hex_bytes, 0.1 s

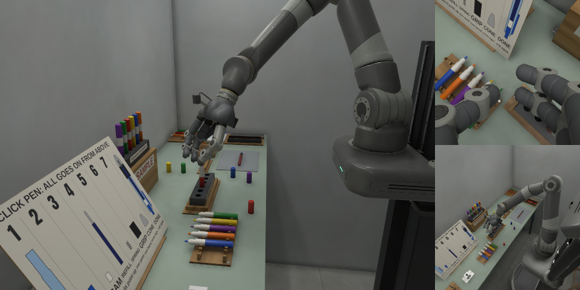R -55 334 894, -44 82 -37, -52 10 85, 17, tips 0 -21 176, 30 19 178, 0 19 178, -30 124 157. Base. Camera 522, 0 32 95, 100 1 0

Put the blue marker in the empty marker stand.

8207AE82C7BC78C862E28800800800800800800800800800800800800800800800
